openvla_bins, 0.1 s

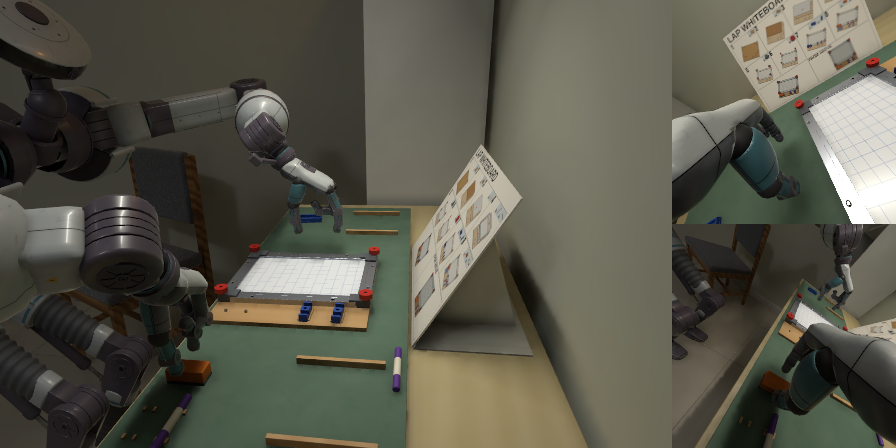R -225 189 674, 4 94 34, 16 -35 92, 20, tips 21 30 153, 23 86 155, 8 54 93. L -44 5 1105, 6 94 33, -100 3 9, 48, tips 21 -11 153, 22 -104 155, 8 -54 93. Base. Camera 1242, -4 -94 -34

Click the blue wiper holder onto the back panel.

128 128 128 128 128 128 42 128 128 128 128 128 128 128 128 128 125 121 148 129 127 128 104 128 128 128 128 128 128 128 128 128 128 128 128
